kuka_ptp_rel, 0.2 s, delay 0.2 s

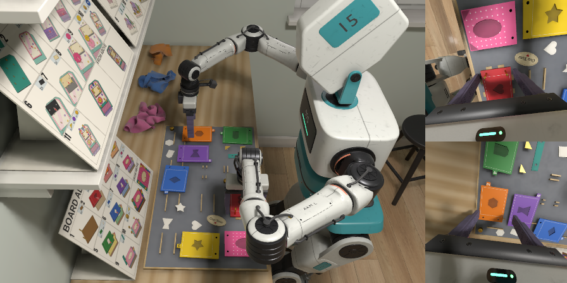R joints 97 42 -98 88 95 -86 44, 518 -235 880, 0 0 -100, -1 100 0, 96. L joints 96 38 -105 129 86 -78 1, 322 124 829, 0 0 -100, 100 1 0, 97. Torso joints 305. Base. Camera 417 828 1863, 1 -70 -71, -100 -2 1

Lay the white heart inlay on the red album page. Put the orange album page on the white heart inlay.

R: PTP_REL {A1 -0.47, A2 -0.52, A3 0.15, A4 -2.33, A5 0.24, A6 -0.07, A7 -1.73}
L: PTP_REL {A1 1.45, A2 0.98, A3 1.82, A4 -2.68, A5 2.96, A6 -1.64, A7 -3.81}
L: GRIP(57.4)
